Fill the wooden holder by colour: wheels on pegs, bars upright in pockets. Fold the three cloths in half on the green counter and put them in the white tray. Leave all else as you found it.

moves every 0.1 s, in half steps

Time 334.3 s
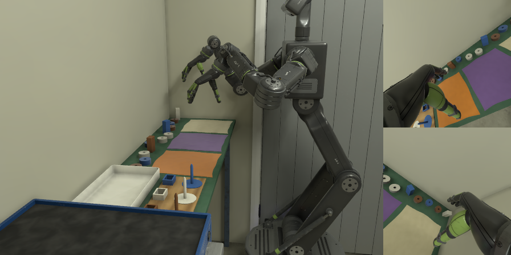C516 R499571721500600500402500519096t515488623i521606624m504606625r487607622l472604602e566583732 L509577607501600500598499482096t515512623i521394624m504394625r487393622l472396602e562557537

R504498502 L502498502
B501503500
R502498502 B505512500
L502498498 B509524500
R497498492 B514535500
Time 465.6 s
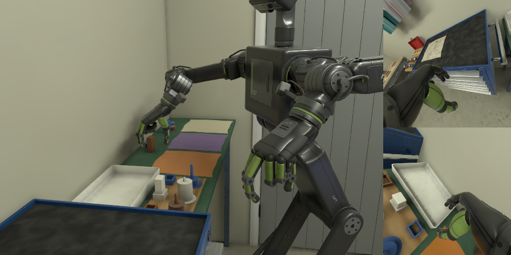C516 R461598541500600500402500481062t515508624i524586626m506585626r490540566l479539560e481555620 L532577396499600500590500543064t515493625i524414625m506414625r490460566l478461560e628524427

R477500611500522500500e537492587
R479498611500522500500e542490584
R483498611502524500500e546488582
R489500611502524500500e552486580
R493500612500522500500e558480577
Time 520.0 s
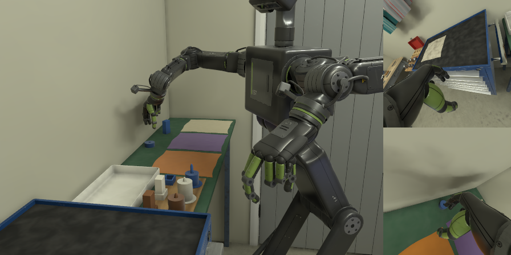C516 R451600610500600499458501591060t515509624i524584625m507584625r490540566l479539559e498536652 L532577396499600500590500543064t515493625i524414625m506414625r490460566l478461560e628524427

R494512604502504500500
R490532598
R485552583
R487564559
R490564531
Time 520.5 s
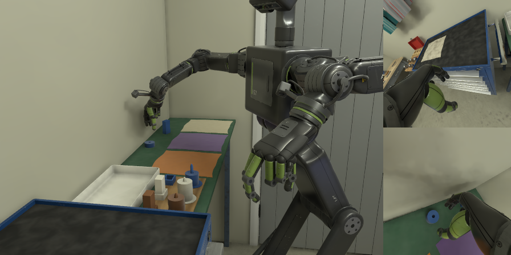C516 R448610633500600500459500591060t515509624i524584625m507584625r490540566l479539559e510540662 L532577396499600500590501543064t515493625i524414625m506414625r490460566l478461560e628524427

R495556514
R498540504
R500520500
R502506500
hold
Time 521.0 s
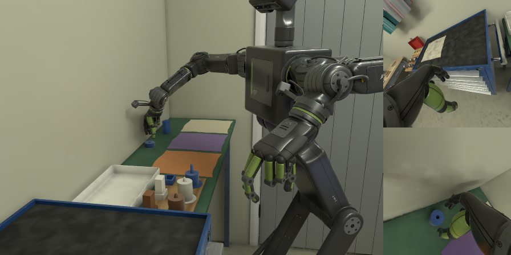C516 R447620635500600500459500591060t515509624i524584625m507584625r490540566l479539559e508543661 L532577396499600500590500543064t515493625i524414625m506414625r490460566l478461560e628524427

hold
hold
hold
R500500498
hold
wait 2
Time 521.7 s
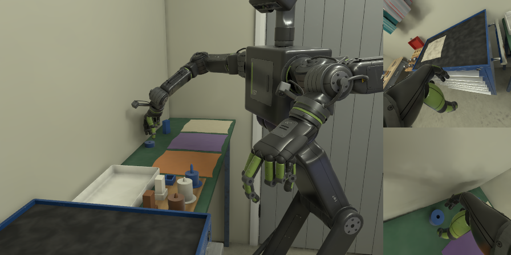C516 R447620635500600500459500591060t515509624i524584625m507584625r490540566l479539559e508543660 L532577396499600500590500543064t515493625i524414625m506414625r490460566l478461560e628524427

R496510500
R492522497498502500500
R492530497e483504487
R494530500500504500500
R498528500
